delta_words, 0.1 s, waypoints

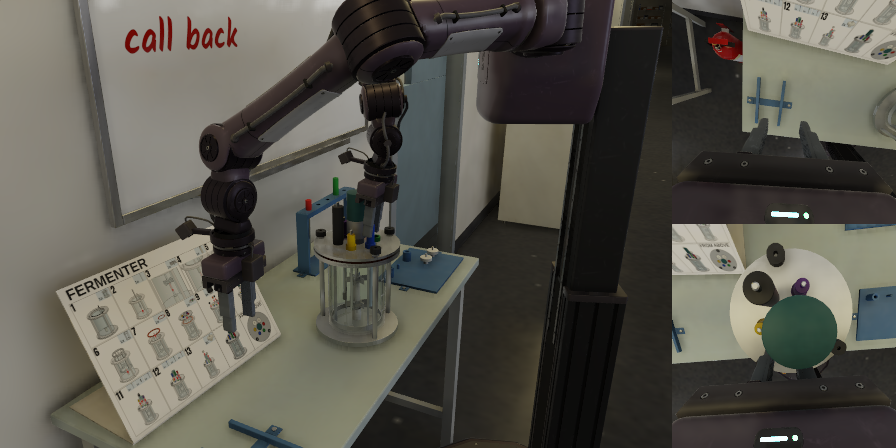R 71 426 1128, -12 99 6, 47 0 88, 27. L -168 451 793, 0 100 0, 43 0 90, 44. Base. Camera 691, -1 34 94, 100 2 0

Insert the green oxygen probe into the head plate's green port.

R right 2 up 22 away 3 tipaway 0 L right 0 tipaway 0 B500500500
